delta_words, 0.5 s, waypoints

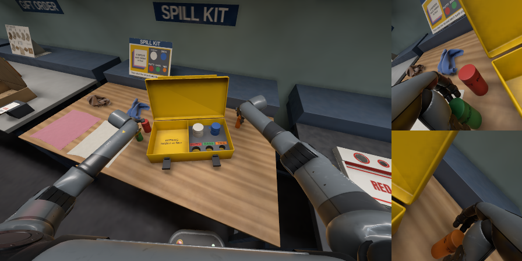R 296 588 638, 1 100 0, 6 0 100, 56, tips 17 10 124, 27 83 125, 6 83 125, -13 40 67. L -362 593 526, 0 100 0, 38 0 -92, 53, tips 17 -12 124, 27 -81 125, 6 -80 125, -13 -41 67. Base. Head 3 48. Camera 670, 0 74 67, 100 0 0

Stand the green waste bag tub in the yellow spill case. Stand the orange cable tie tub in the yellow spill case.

R close 17t500508500i500490500m500490500r500500500 L right 0 close 17t500493500i499511500m500510500r500500500 B500500500
